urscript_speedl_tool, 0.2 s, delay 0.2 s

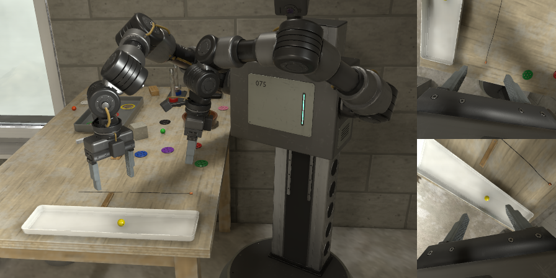R -252 557 974, 0 100 0, 75 0 66, 82. L -67 564 1121, -17 98 1, 7 0 100, 82. Base. Camera 703, -1 43 90, 100 3 0

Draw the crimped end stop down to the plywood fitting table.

halt
